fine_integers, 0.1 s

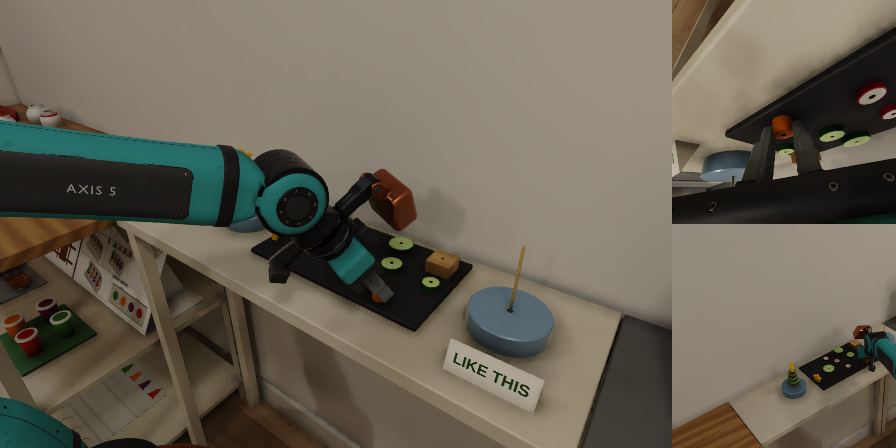R 398 -252 32, 46 -34 -82, 60 80 0, 21. Camera -76 -454 429, 76 43 -49, 48 -87 -3
39770,-25179,3157,8040,24165,-2536,2055

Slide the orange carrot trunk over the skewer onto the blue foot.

39745,-25354,5219,8038,24155,-2534,0
